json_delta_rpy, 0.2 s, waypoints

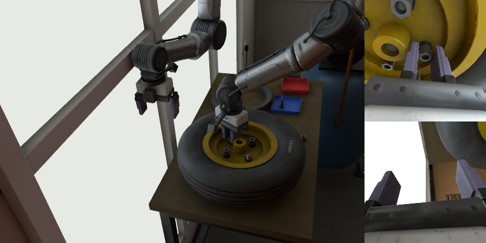R 420 -315 252, 0 0 -100, 0 100 0, 94. L 321 -119 111, 0 0 -100, -50 -86 0, 23. Camera 1198 94 837, -74 -32 -59, -33 94 -10

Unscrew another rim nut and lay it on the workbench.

{"right": {"position": {"x": 0.1, "y": 0.0, "z": 0.0}}, "left": {"position": {"x": 1.1, "y": -0.3, "z": -0.6}, "grip": 0.00}}
